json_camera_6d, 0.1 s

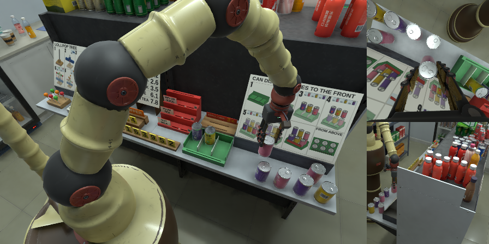R 356 73 860, 7 72 69, -100 8 1, 51. Base. Camera 1702, -6 -72 -69
{"arm": {"position": [0.356, 0.073, 0.860], "rotation": [0.049, 0.690, -0.722, -0.997, 0.082, 0.011], "gripper": 0.051}, "base": [0.000, 0.000, 0.000]}

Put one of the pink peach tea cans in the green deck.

{"arm": {"position": [0.319, 0.059, 0.877], "rotation": [-0.278, 0.678, -0.681, -0.958, -0.147, 0.245], "gripper": 0.045}, "base": [0.000, 0.000, 0.000]}
